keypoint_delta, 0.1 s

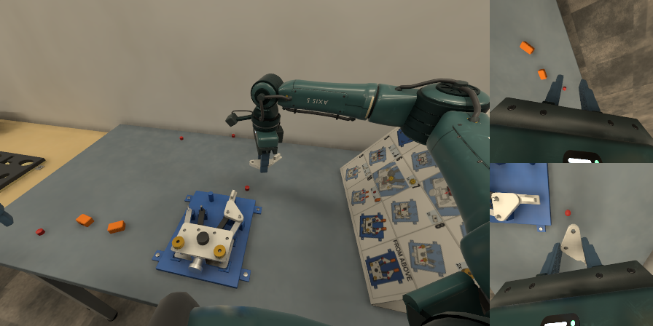R 51 371 440, 0 100 1, -8 -1 100, 38. L -450 311 197, 0 100 0, -70 0 -71, 31. Base. Head -17 40. Camera 482, 0 65 76, 100 0 0

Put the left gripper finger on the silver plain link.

R446501468508500510492500487 L500500500500500500500500500 B500500500 E501500
